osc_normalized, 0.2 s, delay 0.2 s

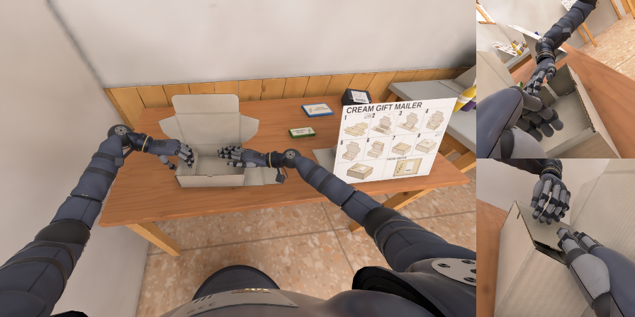R 524 -52 794, 6 57 -82, 40 74 54, 28, tips 53 105 73, 26 143 97, 4 154 102, -18 144 97, -40 124 84. L 529 149 852, -10 -38 -92, 6 92 -39, 45, tips 15 -11 124, 21 -72 126, 4 -71 125, -13 -72 122, -28 -75 109. Base. Head -7 51. Camera 121 -8 1370, 63 -8 -77, -12 -99 0

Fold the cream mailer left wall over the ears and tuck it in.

[0.000, 0.000, 0.000, 0.000, 0.000, 0.000, 0.41, 0.000, 0.000, 0.000, 0.000, 0.000, 0.000, 0.000, 0.000, 0.000, 0.000, 0.000, 0.000, 0.000, 0.000, 0.000, -0.008, 0.013, -0.045, 0.088, 0.136, -0.014, 1.00, 0.023, -0.163, -0.082, 0.000, 0.095, -0.033, 0.000, 0.050, -0.015, 0.000, 0.014, 0.000, 0.000, 0.014, -0.003, 0.000, 0.000, 0.002, 0.000, 0.000]
